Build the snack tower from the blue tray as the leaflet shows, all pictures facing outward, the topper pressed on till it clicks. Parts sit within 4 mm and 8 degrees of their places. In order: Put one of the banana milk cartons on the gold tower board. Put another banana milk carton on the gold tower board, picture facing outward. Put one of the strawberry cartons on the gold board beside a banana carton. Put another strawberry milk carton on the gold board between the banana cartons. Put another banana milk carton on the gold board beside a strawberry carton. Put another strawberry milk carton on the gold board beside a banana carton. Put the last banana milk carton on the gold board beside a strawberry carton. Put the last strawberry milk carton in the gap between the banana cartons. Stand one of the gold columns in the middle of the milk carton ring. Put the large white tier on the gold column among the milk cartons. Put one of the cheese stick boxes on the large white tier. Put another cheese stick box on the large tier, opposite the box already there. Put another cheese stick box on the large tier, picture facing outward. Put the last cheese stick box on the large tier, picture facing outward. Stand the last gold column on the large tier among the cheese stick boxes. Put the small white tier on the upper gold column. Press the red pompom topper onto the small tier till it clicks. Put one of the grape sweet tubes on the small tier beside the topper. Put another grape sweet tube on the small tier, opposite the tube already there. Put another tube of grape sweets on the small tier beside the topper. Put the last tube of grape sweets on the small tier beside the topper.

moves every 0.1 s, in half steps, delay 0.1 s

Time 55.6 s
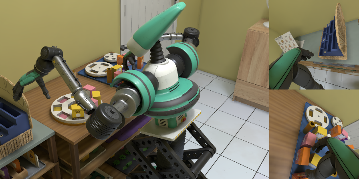C531 R500715664511598484444520581057t515510624i524583625m506583625r490540566l479539559e589667677 L400667511500600501600500497096t515512623i521394624m504394625r487393622l472396602e476655452

R535528549
R522528529
hold
hold
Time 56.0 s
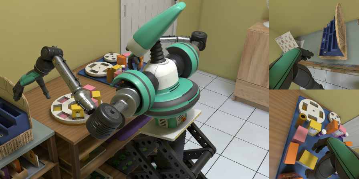C531 R506720673511598483445520581057t515510624i524583625m506583625r490540566l479539559e600671673 L400667511500600501600500497096t515512623i521394624m504394625r487393622l472396602e476655452

hold
hold
hold
R500522500
R500544500
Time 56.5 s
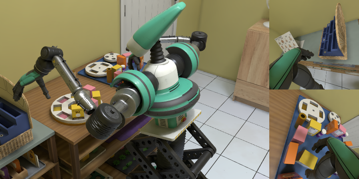C531 R506720673511598483445520581057t515510624i524583625m506583625r490540566l479539559e600671672 L400667511500600500600500497096t515512623i521394624m504394625r487393622l472396602e476655452

R501552499
R500544500
R500526500
hold
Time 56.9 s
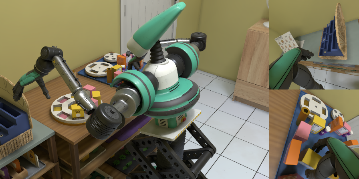C531 R506729673511598483445520581057t515510624i524583625m506583625r490540566l479539559e600672673 L400667511500600500600500497096t515512623i521394624m504394625r487393622l472396602e476655452

hold
Rt500503500i500497500m500497500
Rt500509500i500491500m500492500
Rt500512500i500488500m500488500
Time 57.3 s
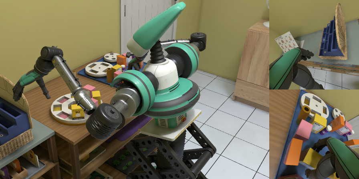C531 R506730673511598483445520581055t515512624i524581625m506582625r490540566l479539559e600672673 L400667511500600501600500497096t515512623i521394624m504394625r487393622l472396602e476655452

Rt500504500i500496500m500496500
Rt500503500i500499500m500499500r500500499
Rt501510498i499497499m500498498r500500497l500500498
Rt501516497i499493499m500494498
Rr500500497l501500497
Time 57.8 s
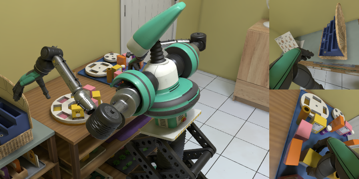C531 R506730673511598483445520581042t515518624i524575625m506575625r490540565l479540559e600672673 L400667511500600500600500497096t515512623i521394624m504394625r487393622l472396602e476655452

R500496500t501516497i499490498m500491498r500500497
R500478500m500490498l501501498
R500456500r500500497l501500498
R500432500l500500498
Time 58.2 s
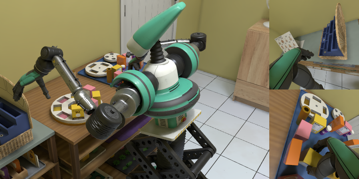C531 R506729673511598483445520581039t515520624i523574625m506574625r490540562l479540556e600672672 L400667511500600500600500497096t515512623i521394624m504394625r487393622l472396602e476655452

R499414499r500501497l500500498
R496398498
R489392494499502499500m499492498r500501498l500501498
R468404486499504499500e449464521 Le501500499
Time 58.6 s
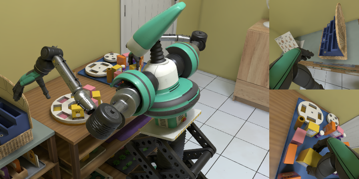C531 R506713673510598484445519581039t515520624i523574625m507574625r490541559l479540553e599670673 L400667511500600500600500497096t515512623i521394624m504394625r487393622l472396602e476655452

R444426476497508500500i500491499r500501498l500501498e424458528
R420456465497510500500e402456530
R405484455494512500500e389462525
R397496452496514501500r500501499e384466517
